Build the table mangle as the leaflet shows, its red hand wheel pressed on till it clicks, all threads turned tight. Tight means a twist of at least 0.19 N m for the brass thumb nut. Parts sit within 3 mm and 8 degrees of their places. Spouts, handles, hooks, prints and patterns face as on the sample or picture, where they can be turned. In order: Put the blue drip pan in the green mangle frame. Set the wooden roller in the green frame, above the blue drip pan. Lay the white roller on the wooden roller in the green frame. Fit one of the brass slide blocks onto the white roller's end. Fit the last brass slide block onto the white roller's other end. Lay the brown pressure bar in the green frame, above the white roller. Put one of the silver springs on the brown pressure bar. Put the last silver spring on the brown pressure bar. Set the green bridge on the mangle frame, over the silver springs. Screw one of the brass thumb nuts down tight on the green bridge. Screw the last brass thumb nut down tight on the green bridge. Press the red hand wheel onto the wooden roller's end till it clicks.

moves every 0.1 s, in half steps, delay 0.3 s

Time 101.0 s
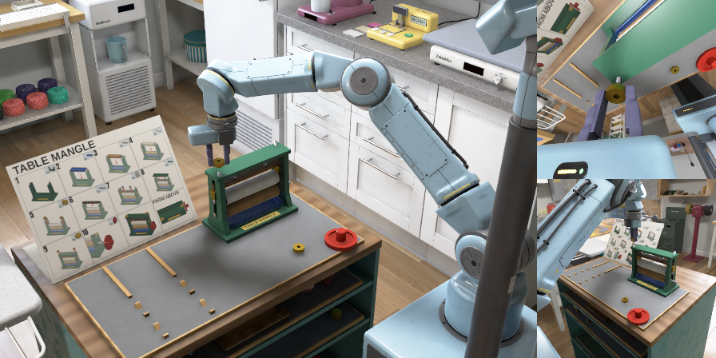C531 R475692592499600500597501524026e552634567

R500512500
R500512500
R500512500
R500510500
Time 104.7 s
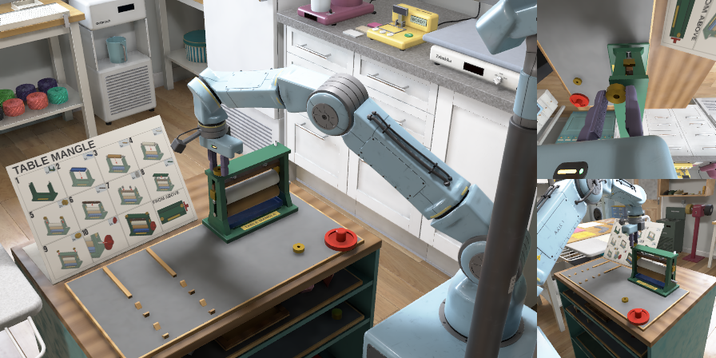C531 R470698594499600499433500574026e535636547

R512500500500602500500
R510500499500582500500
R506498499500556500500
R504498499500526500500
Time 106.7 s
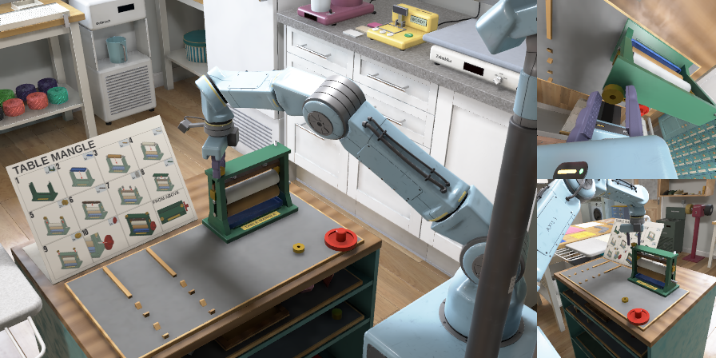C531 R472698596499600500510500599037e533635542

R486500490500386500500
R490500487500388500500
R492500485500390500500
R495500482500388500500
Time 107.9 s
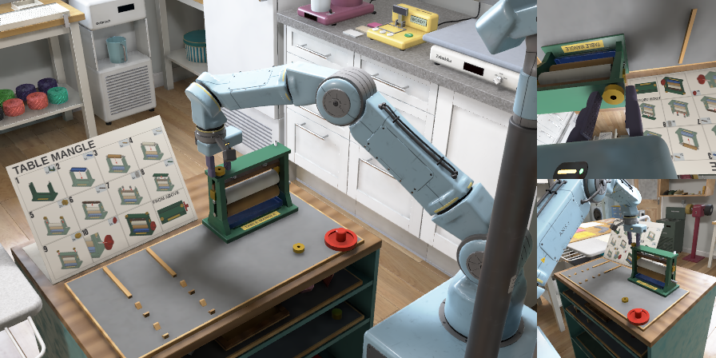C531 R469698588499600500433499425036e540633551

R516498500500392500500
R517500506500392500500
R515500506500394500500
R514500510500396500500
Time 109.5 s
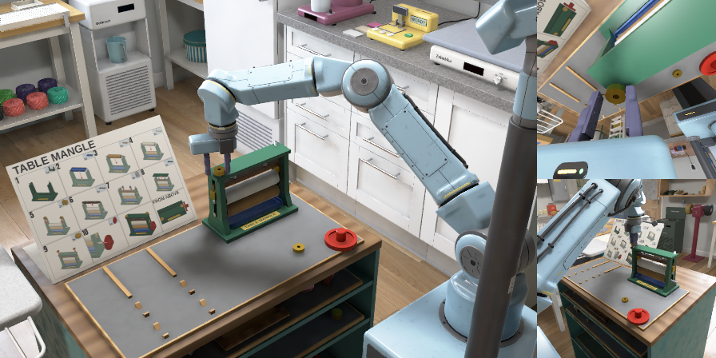C531 R475698592499600500597501524030e553637570

hold
hold
hold
R500500498500526500500
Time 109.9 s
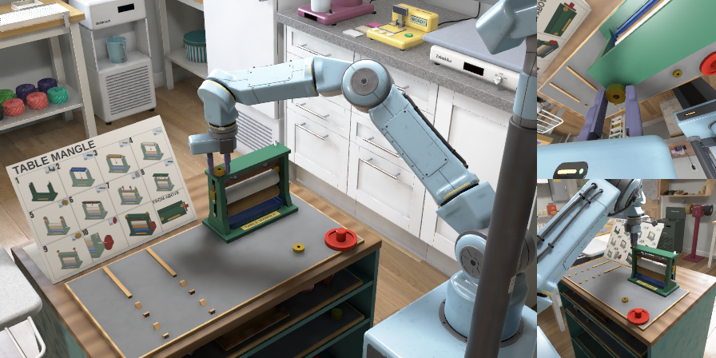C531 R475698592499600500597501524026e553637569

R501500494500554500500
R499502492500580498500e489480469
R499502490500596498500e476470447
R497502490500604500500e477474451
R495500491500604500500
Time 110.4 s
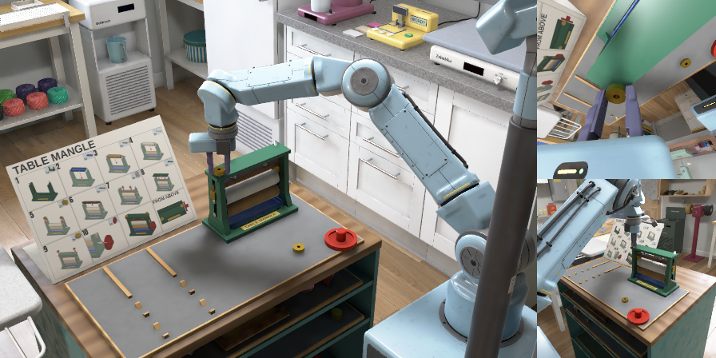C531 R475698591499600500600501497026e553636569

R493500493500602498500
R491500493500604500500
R489500496500606500500
R488500498500608498500
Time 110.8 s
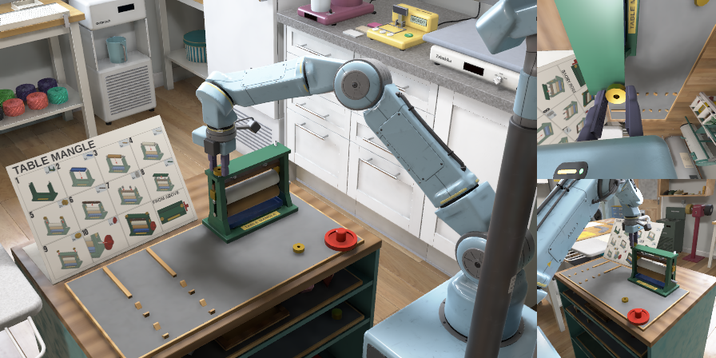C531 R474698589499600500570501429026e548631559

R488500500500610500500
R488500504500610500500
R489500506500610500500
R489500508500612500500
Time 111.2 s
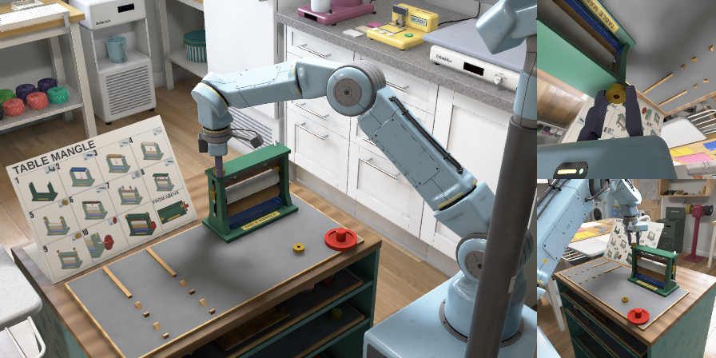C531 R472698588499600500498500400026e545631554

R492500511500612500500
R494500513500612500500
R496500513500612500500
R498500514500612500500
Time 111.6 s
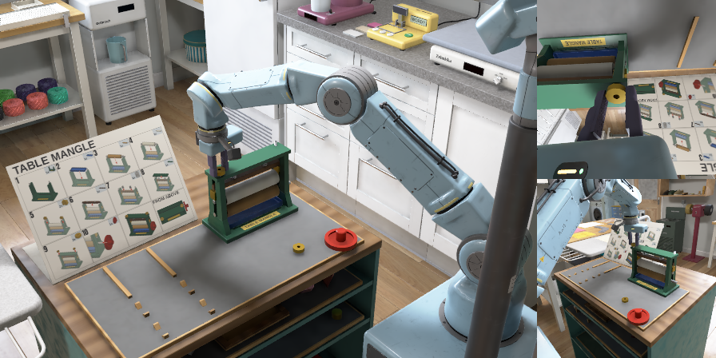C531 R470698589499600500425500434026e540632550

R500500514500612500500
R504500514500610500500
R506500513500610500500
R508500511500612500500
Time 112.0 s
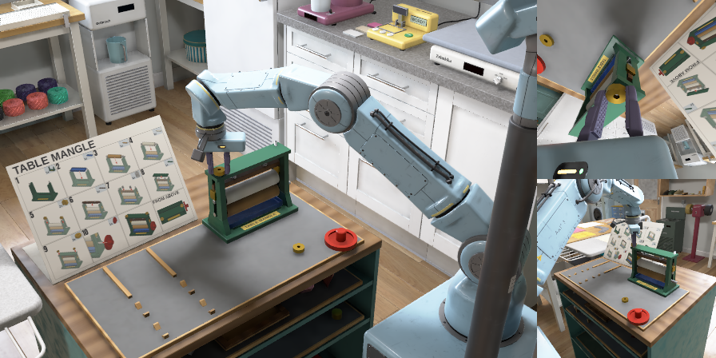C531 R469698592499600500403499523026e535635547

R511500508500614500500
R511500506500612500500e498494486
R513500504500612500500e496494484
R512500502500610500500e493496479
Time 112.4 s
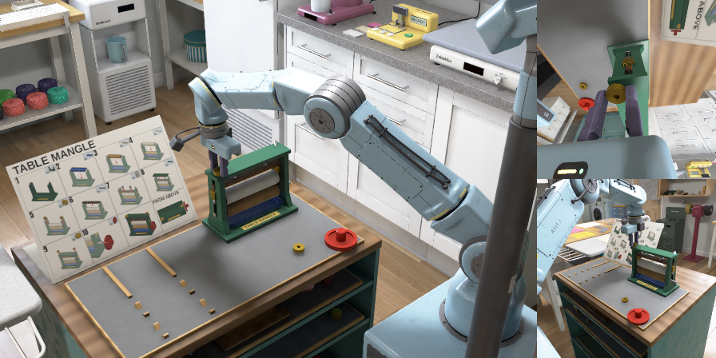C531 R470698594499600500443500582026e533636545

R512500500500600500500e493498477
R510500499502582500500e493498479
R506500499500552500500
R504500499500524500500
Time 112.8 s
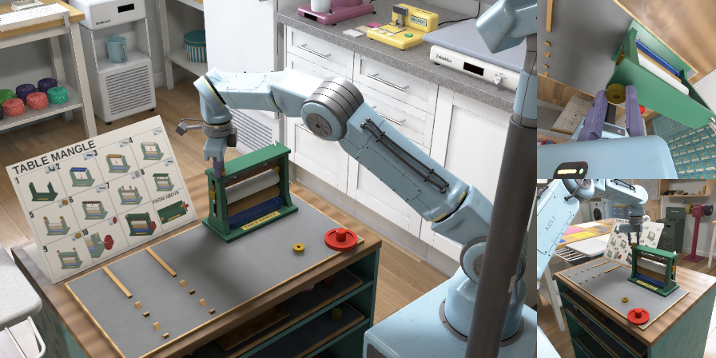C531 R473698594499600499522501598026e532635541

hold
hold
R500500502500500500510
hold
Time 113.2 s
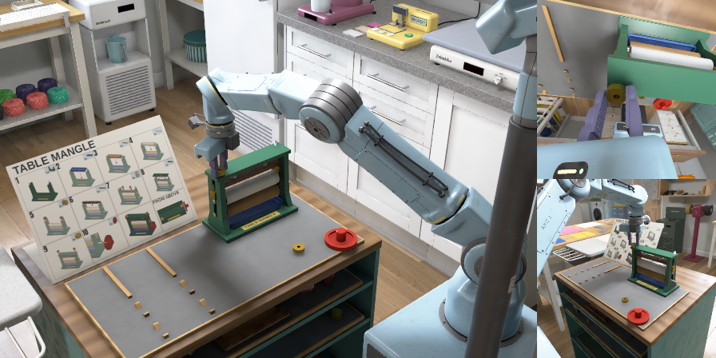C531 R474698594499600499552501586026e531635538

hold
hold
hold
R502500502500496500500
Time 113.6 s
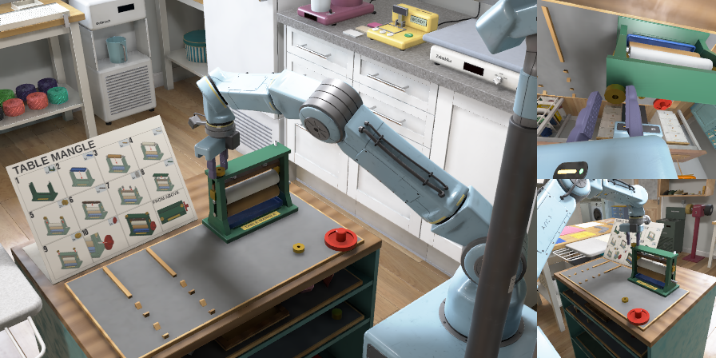C531 R474698594499600499552501586036e531635538

R503500506500490500500
R499500508500474500500
R493502505500452500500
R488500504500424500500
R486500502500400500500
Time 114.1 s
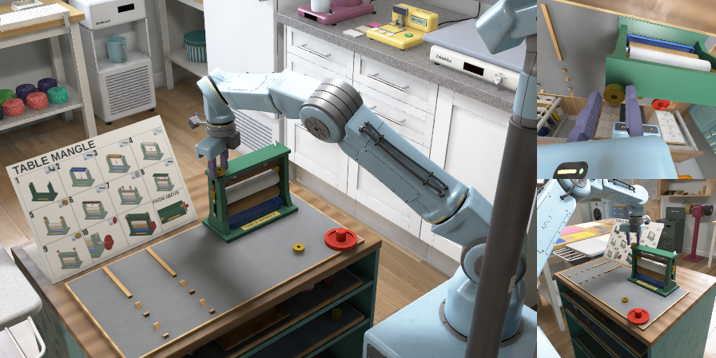C531 R474698595499600500549501587036e531635539

R484500498500390500500
R483500494500386500500
R485500492500388500500
R486500490500390500500
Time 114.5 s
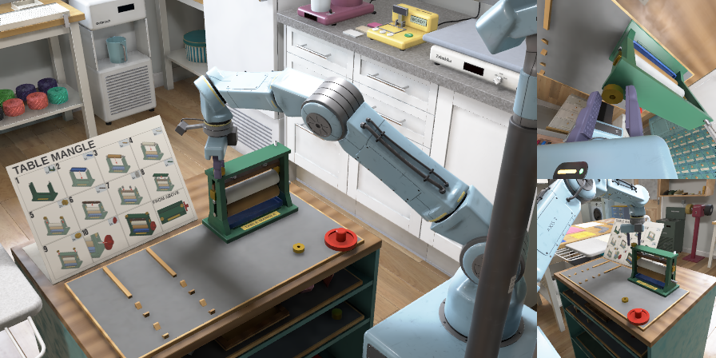C531 R472698596499600500498500600036e533636543

R490500487500390500500
R492500485500388500500
R496500484500386500500
R499500482500388500500
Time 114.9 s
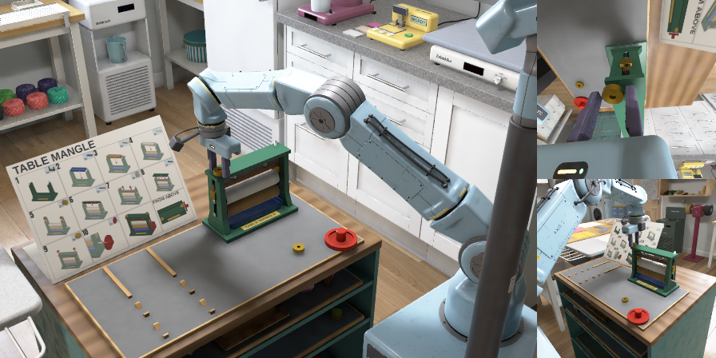C531 R469698594499600500424499565036e534637547

R503500481500388500500
R506500485500388500500
R508500487500388500500
R512500488500388500500
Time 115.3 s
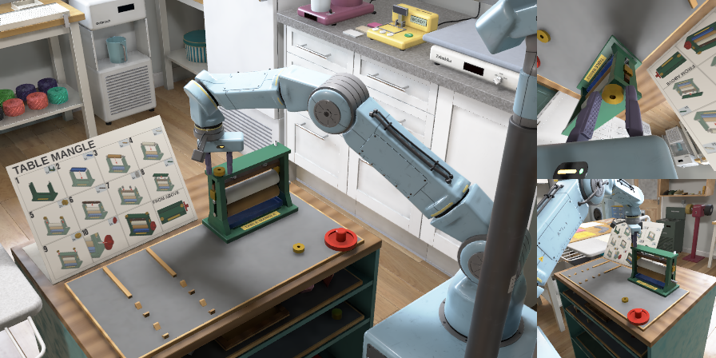C531 R468698591499600500401499487036e536636549

R515498490500388500500
R517500493500390500500
R518502497500390500500
R516500502500392500500
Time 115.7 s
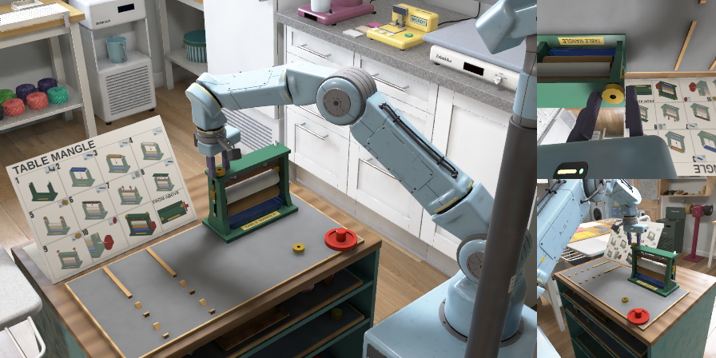C531 R469698588499600500444499417036e540633551

R515498506500394500500
R515500508500394500500
R514500510500396502500
R510500511500396500500
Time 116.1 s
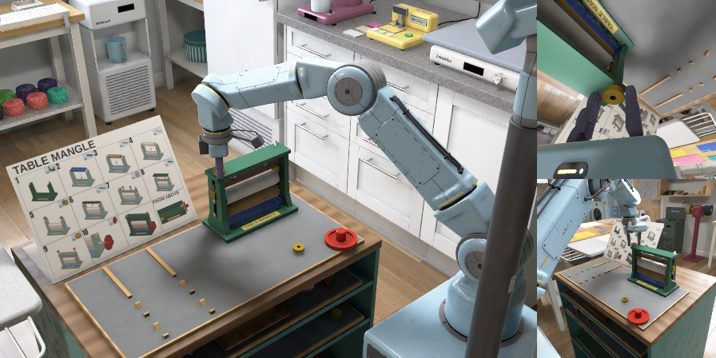C531 R473698587500600500522500403036e545630555

R508500513500396500500
R504502514500398500500e518520540
R502500516500408500500e519526546
R498500514498422500500e512526537
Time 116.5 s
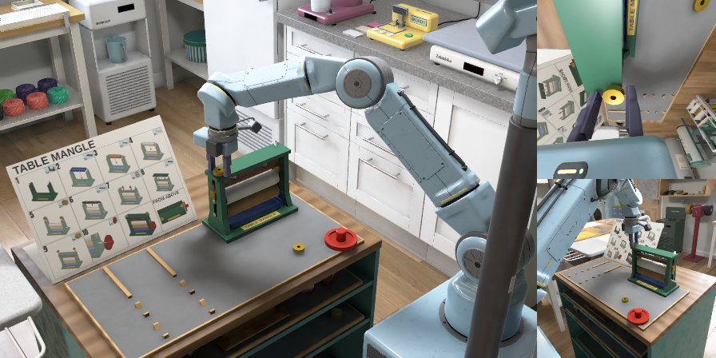C531 R476698589500600501584501446036e549630559

R495500507498446500500e503518522
R494500501500474500500
R494500499500492500464
R498500498500500500500
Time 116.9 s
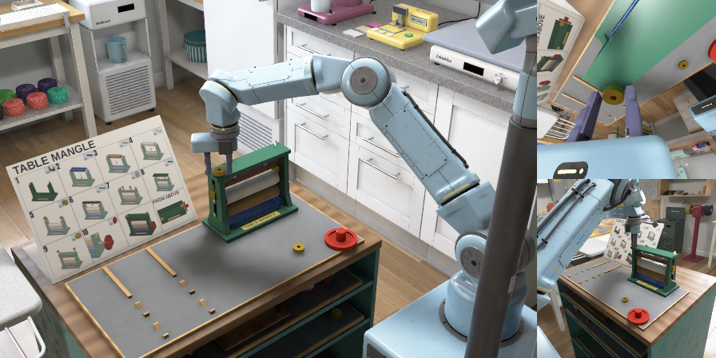C531 R476698592499600500599501513036e553634567

hold
hold
hold
hold
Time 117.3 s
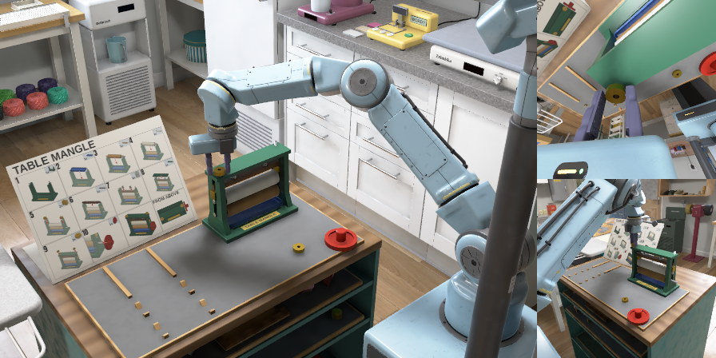C531 R475698592499600500597501524027e552636568

hold
hold
R502502498500526500500
R501502494500554500500
R501502492500578500500e487480470
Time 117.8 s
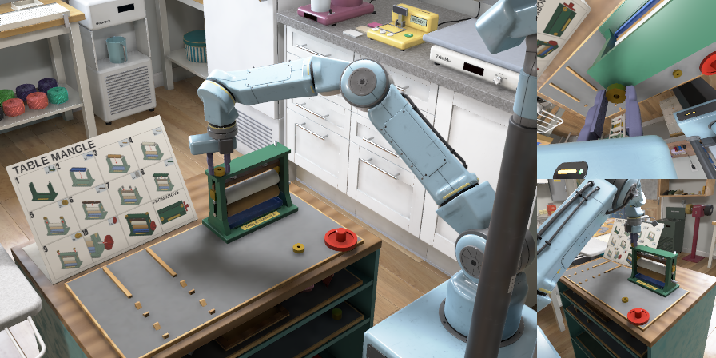C531 R475698592499600500597501524026e552636568

R499502490500594500500e481476456
R497502490500602500500
R495502491500602500500
R493502493500604500500
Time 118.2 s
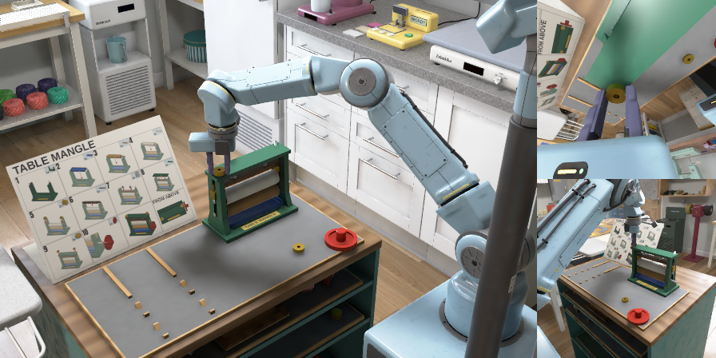C531 R475698591499600500599501490026e551634565

R491502493500606500500
R489502496500606498500
R488502498500606498500
R488502500500610498500
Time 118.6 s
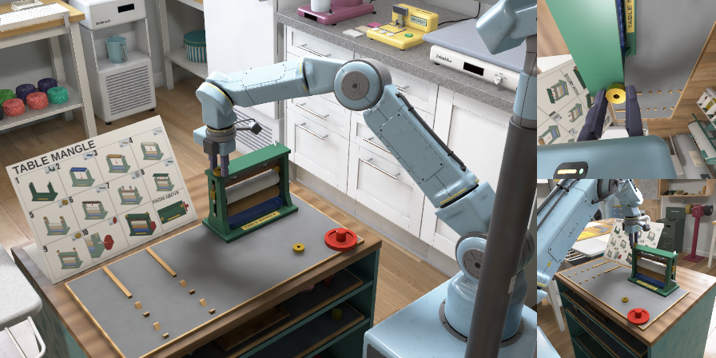C531 R474698589499600500565501424026e548631559

R488502504500612500500
R489502506500612500500
R489502508500614500500
R491502509500610500500
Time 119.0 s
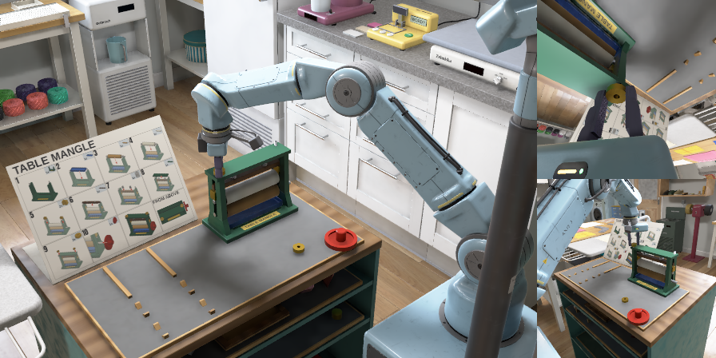C531 R472698588499600500490500401026e544631554

R494502511498610500500
R496502513498612500500
R498502514498612500500
R500502514500614500500
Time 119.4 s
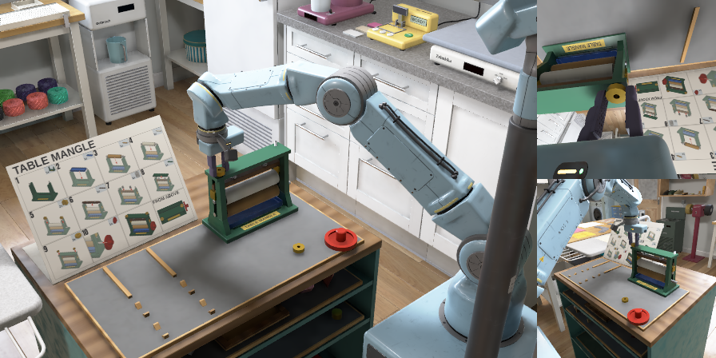C531 R469698590499600500414499449026e538634549

R504502514500612500500
R506502513500610500500
R508502511500614500500
R509502509500612500500e495498491
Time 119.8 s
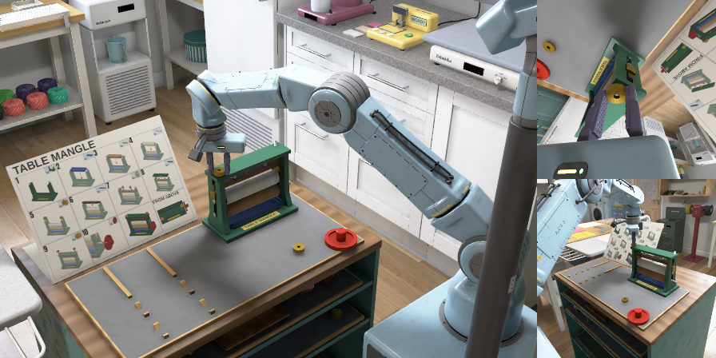C531 R469698592499600500402499521026e535635547

R511502506500612500500
R513502504500610500500
R514502502500610500500
R512502500500602500500
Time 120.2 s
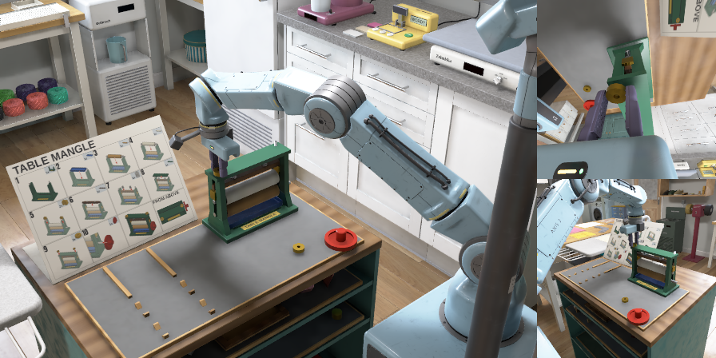C531 R470698594499600500450500587026e534636544

R510502499500584500500
R506502499500556500500
R504502499500528500500
hold
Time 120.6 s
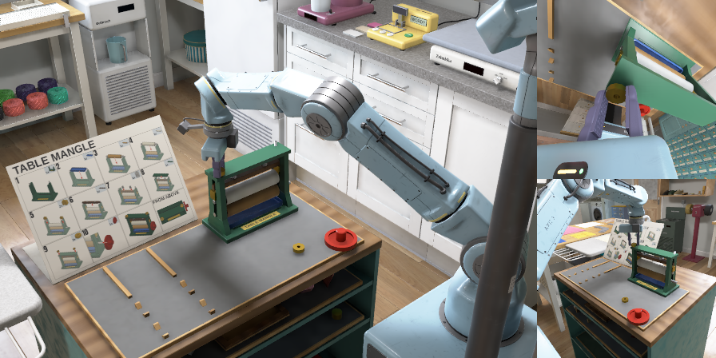C531 R473698594499600500528501596026e532635540

hold
R500502502500498498510
hold
hold
